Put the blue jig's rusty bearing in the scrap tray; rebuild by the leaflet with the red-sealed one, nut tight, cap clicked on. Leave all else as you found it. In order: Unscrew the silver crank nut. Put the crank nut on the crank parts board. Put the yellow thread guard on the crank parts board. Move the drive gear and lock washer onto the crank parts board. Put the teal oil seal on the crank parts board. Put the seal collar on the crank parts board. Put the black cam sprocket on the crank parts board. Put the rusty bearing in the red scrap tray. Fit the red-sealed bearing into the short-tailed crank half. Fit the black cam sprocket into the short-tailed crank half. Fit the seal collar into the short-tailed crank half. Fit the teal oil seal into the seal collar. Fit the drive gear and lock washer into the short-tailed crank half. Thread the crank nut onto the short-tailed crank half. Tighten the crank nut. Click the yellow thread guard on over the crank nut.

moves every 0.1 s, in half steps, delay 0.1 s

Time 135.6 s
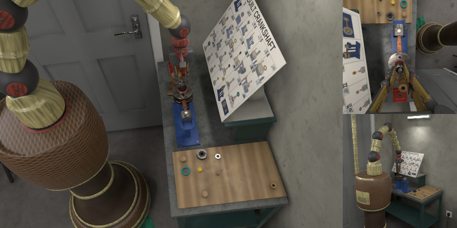C555 R498711443500600500401500487024e435562415

R499510498
R499524498
R499528498
R499520498
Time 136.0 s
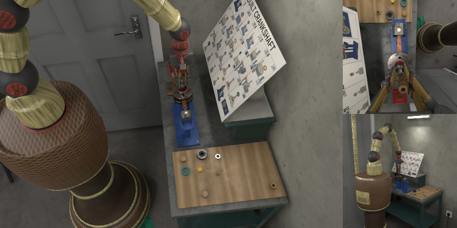C555 R498715443500600500401500487024e436564416

R497508497
hold
hold
hold
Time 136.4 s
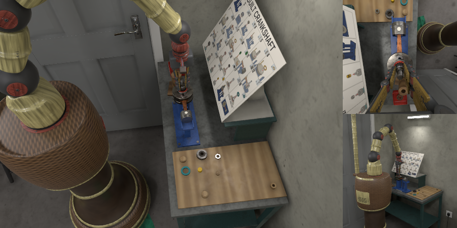C555 R498717443500600500401500487024e437565416

R500498497500500500531
hold
hold
hold
hold
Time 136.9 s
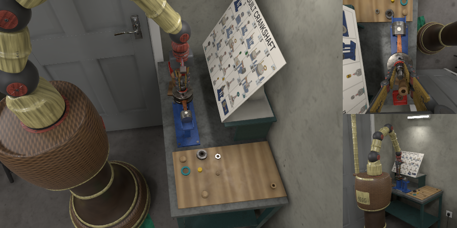C555 R498717443500600500401500487025e437566417

hold
hold
hold
hold
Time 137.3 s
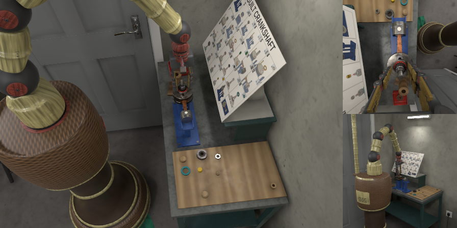C555 R498717443500600500401500487054e437566417

hold
R499494498
R499482498
R497466497
R497448497
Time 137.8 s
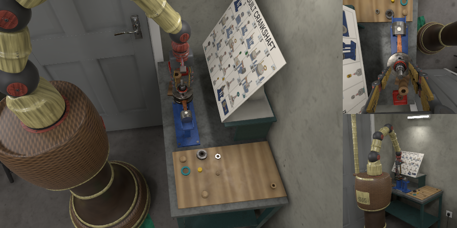C555 R498716443500600500401500487055e437565416

R497436497
R499436498
R499448496
R500462484
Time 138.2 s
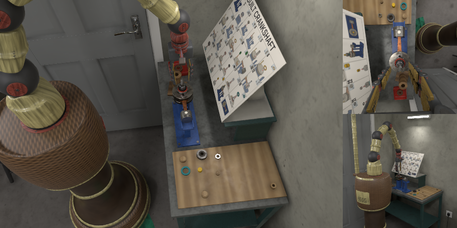C555 R498703443501600500401501487055e430557413

R501472466
R499484436
R499494410
R498506393
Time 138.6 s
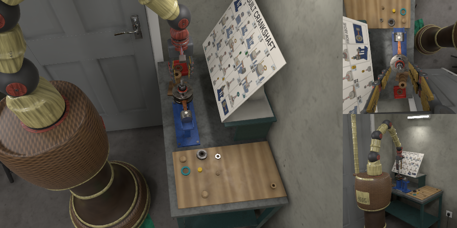C555 R498699436500600500401500487055e428555410

R500516389
R500524389
R500530392
R498538393
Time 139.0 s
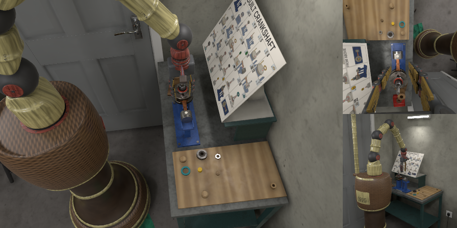C555 R498703411500600501401500487055e431555397

R498544396
R499550400
R499556403
R498564409
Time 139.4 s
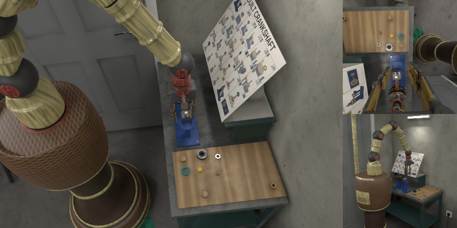C555 R499711392500600501401500487055e435558390

R499570413
R498578422
R499584429
R498590440
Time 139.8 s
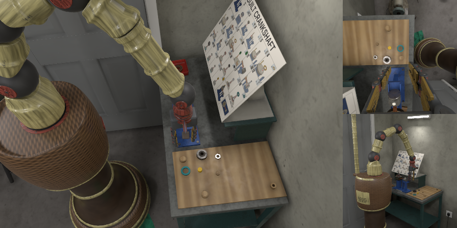C555 R499726374500600500401500487055e443568379

R496596451
R498598466499500498500
R498592478
R497572490
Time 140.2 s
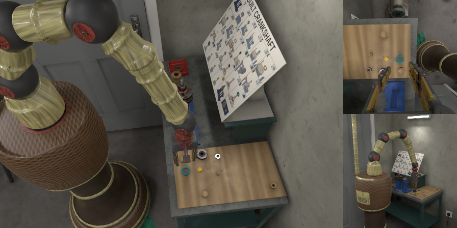C555 R499748363500600500401500487055e455587370

R497548497
R500522500499500498500
hold
hold
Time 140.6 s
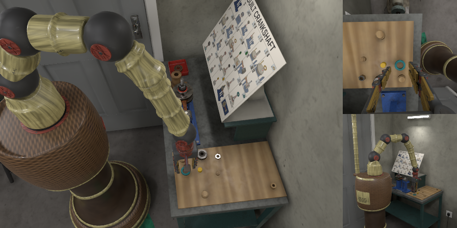C555 R499758361500600500401500487055e457592370

hold
hold
hold
R497498503
R495498504
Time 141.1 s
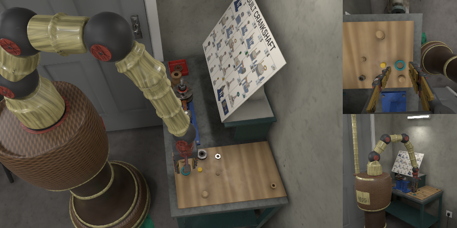C555 R499758361500600500401500487055e458592370

R495496504
hold
R498496501
hold
R498510501
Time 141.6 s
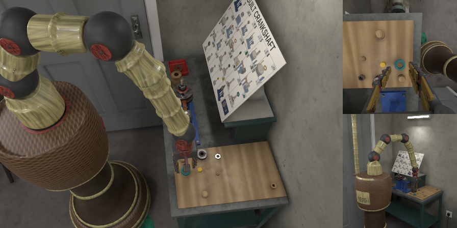C555 R499758362500600500401500487055e458592370

R497532503
R496548501
R498542501
R498526501
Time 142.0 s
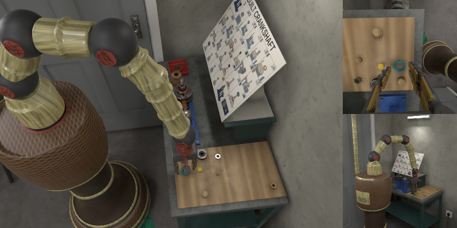C555 R498764362500600500401500487055e460598370

R497508503
R496498501
hold
hold
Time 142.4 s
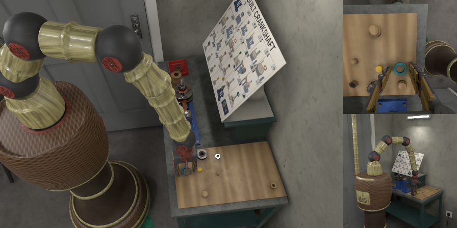C555 R498768362500600500401500487055e461601370

R498498501500500500481
hold
hold
hold
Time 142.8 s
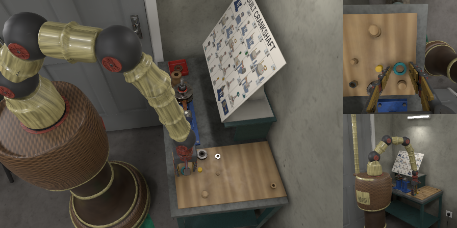C555 R498768362500600500401500487055e461601369

hold
hold
hold
hold
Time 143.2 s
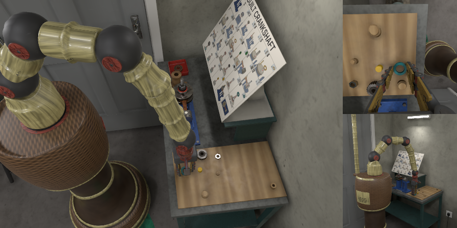C555 R498768362500600500401500487040e461601369

hold
R497496500500500500494
R497482500
R498454501
R500428503
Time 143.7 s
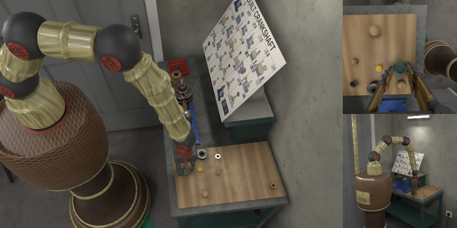C555 R498764362500600500401500487040e460598370

R498412507
R496404514
R498398523
R498398535
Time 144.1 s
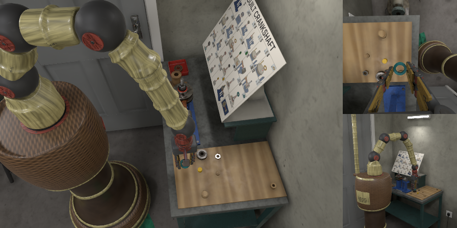C555 R498748364500600500401500487040e454586372

R499400547
R498404558
R497410567
R498418574
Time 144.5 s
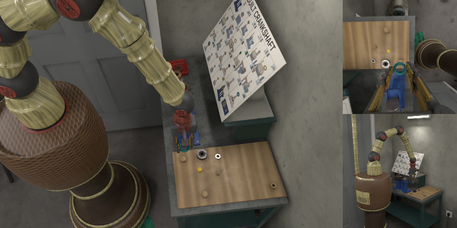C555 R498726376500600499401500487040e443568381

R496424581
R498430587
R498436592
R497444595
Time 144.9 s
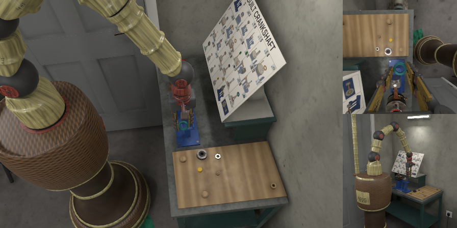C555 R498713391500600499401500487040e436560388

R497448598
R497454601
R498460602
R498466605
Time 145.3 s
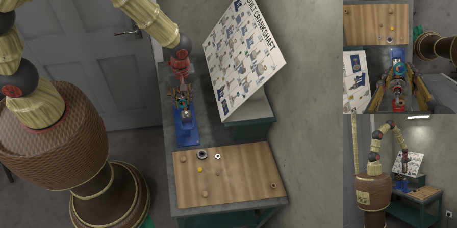C555 R498703411500600499401500487040e430555398

R499472607
R499480604
R497492595
R499500575502500499500
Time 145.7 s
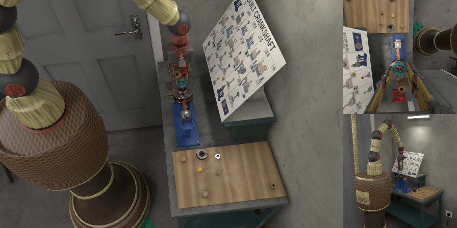C555 R498699433500600499401500487040e428554407

R498512548
R500512526
hold
R499500498
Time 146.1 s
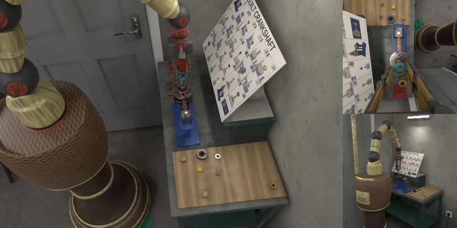C555 R498701443500600500401500487040e429557413

hold
hold
R499496498
hold
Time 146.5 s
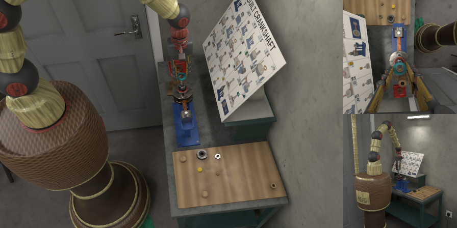C555 R498701443500600500401500487040e430557413

R499496496
hold
hold
hold
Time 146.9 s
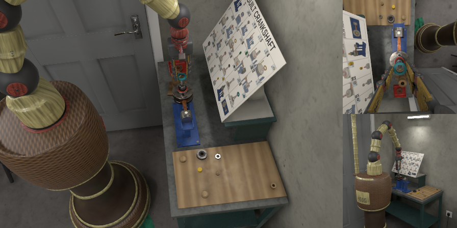C555 R498701443500600500401500487040e429557413

R500512497
R502528496
R501542494
R500544497
R497540497
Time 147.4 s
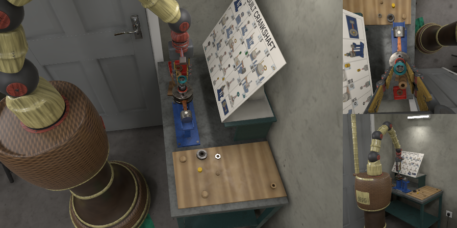C555 R498706442500600500401500487040e432560414

R499530498
R497522497
R497516497
hold
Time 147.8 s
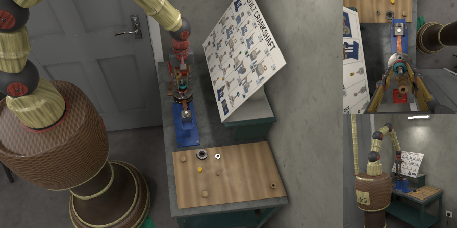C555 R498715443500600500401500487040e436564416

hold
hold
R497506497
R497512497
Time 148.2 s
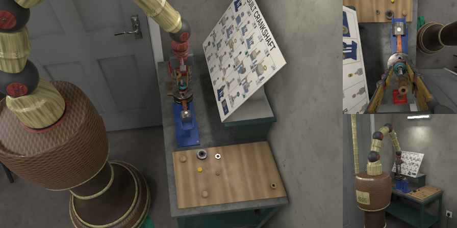C555 R498716443500600500401500487040e437565416

R497510497
hold
hold
R497500497500500500522
hold
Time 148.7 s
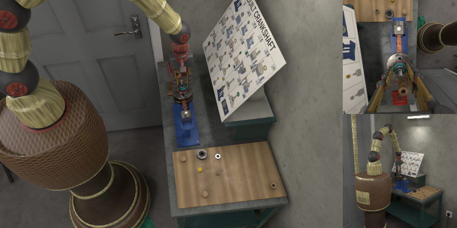C555 R498717443500600500401500487040e437566416

hold
R500498497
hold
hold
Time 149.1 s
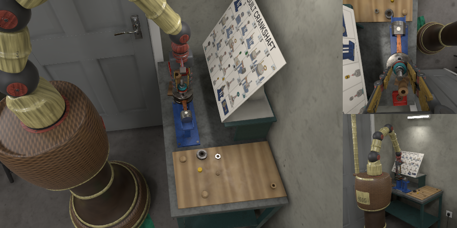C555 R498718442500600500401500487056e437566417

hold
hold
R497484497
R499460498
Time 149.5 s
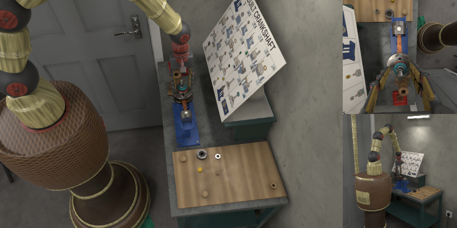C555 R498717442500600500401500487062e437566416

R499432498
R497414497
R501412492
R506422479
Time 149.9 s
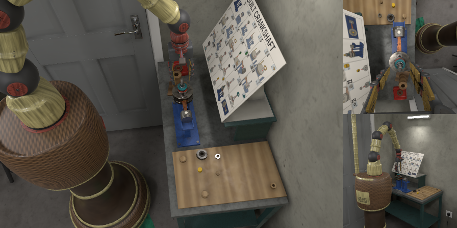C555 R498704442501600500401501487062e432559414

R513440456
R522454428
R528470408
R532486397
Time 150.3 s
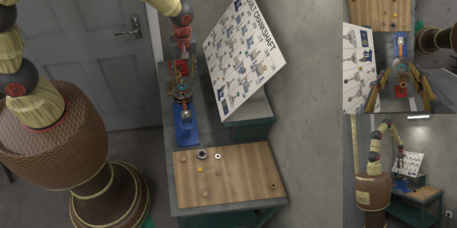C555 R502692429500600500401500487062e427552405

R532504394
R530522398
R529538402
R526552409
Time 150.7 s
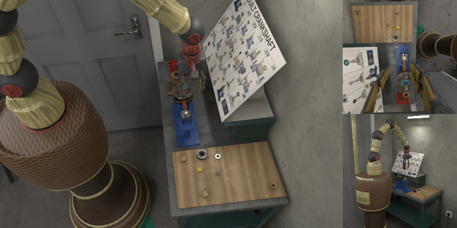C555 R509696408500600500401500487062e433555397

R524564416
R521576424
R518584434
R516590443
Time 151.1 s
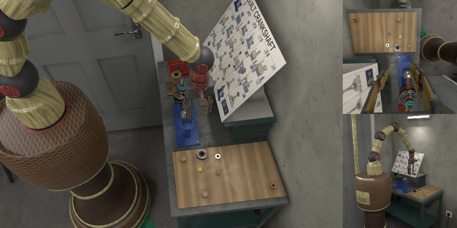C555 R514711392499600500401499487062e443564389

R512596454
R508602462
R507604471
R505606478
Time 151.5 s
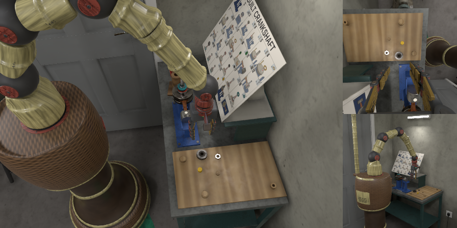C555 R517729384499600500401499487062e451575386

R501604486
R498598491
R499582496
R497560500
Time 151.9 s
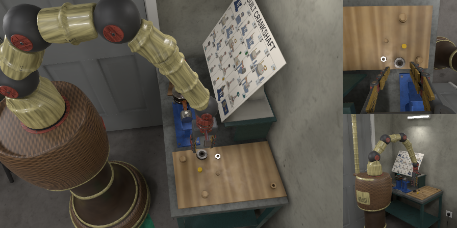C555 R518752380499600500401499487062e462594383

R497534503
R497512503
Re514508499
hold
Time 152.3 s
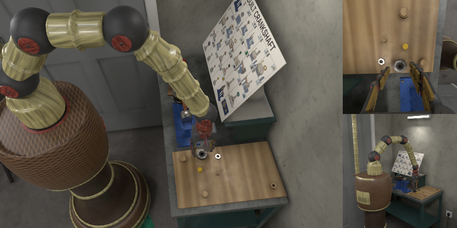C555 R518757380500600500401500487062e464597383

hold
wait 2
R498496501
R497496503
hold
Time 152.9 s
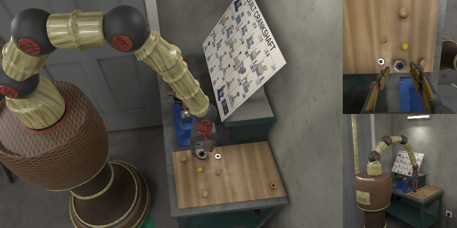C555 R518757380500600500401500487062e464597383

hold
R498496501
hold
R498500501
R498520501
R497542503
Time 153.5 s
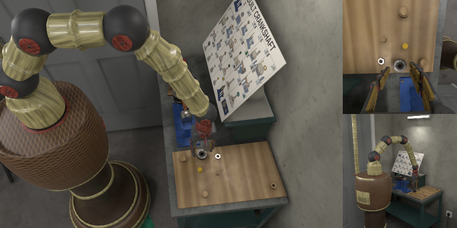C555 R518758381500600500401500487062e465599383

R497548503
R498536501
R498516501502500499500
hold
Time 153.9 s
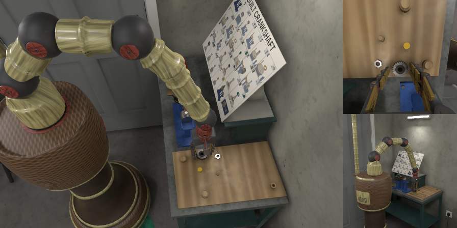C555 R518767381500600500401500487062e467605383

hold
hold
R498498501500500500481
R498498501
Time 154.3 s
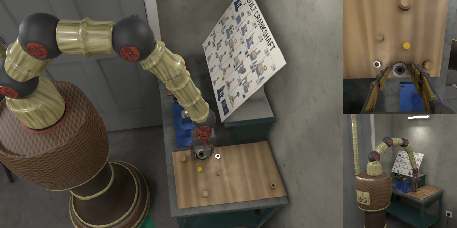C555 R518767381500600500401500487062e467606383

hold
hold
hold
hold
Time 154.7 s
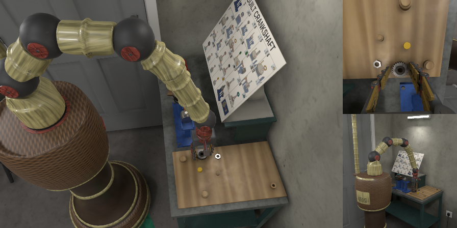C555 R518767381500600500401500487056e467606383

hold
hold
R497492500500500500493
R497470500500500500504
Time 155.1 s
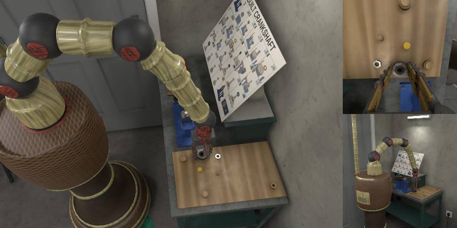C555 R518767381500600500401500487047e467606383

R498444501
R497418503
R495404504
R494394508
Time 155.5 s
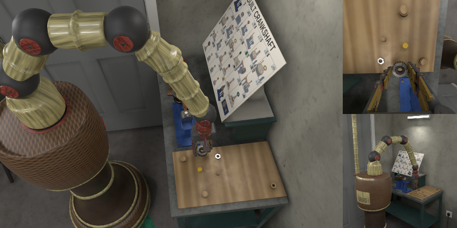C555 R517756381500600500401500487047e464598383

R490388510
R487386516
R482386522
R477390529
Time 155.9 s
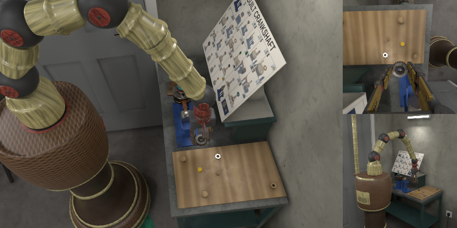C555 R516734383501600500401501487047e455580385

R474392534
R470396542
R469400551
R467408561
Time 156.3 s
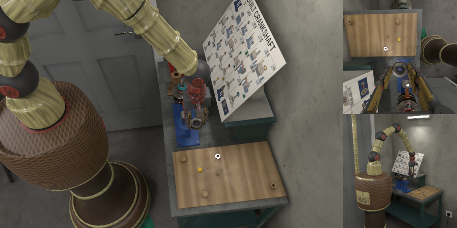C555 R510712391501600500401501487047e443565388

R464416570
R462428580
R464436589
R467450596
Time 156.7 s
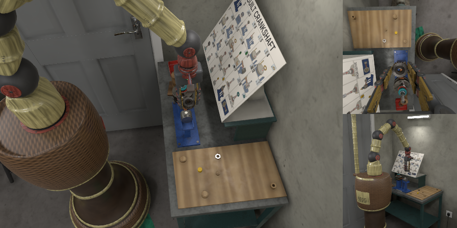C555 R503697406500600500401500487047e430554395

R471464604
R477484609
R485500608
R490522598
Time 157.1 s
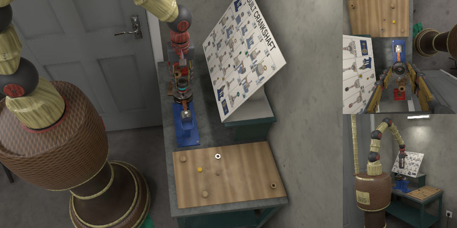C555 R498691427500600500401500487047e424550403

R496536583
R500542554
R500536526
R499520506502500499500
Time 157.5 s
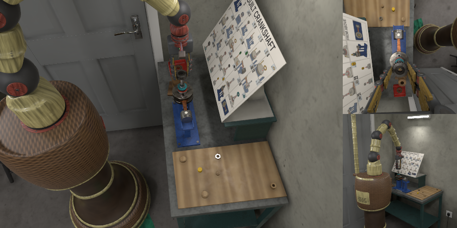C555 R498699442500600500401500487047e428555412

R497504500
hold
hold
hold
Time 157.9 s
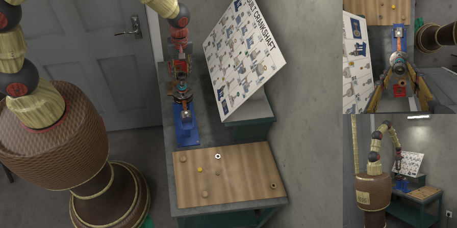C555 R498701443500600500401500487047e429556413

hold
R501498494
hold
hold
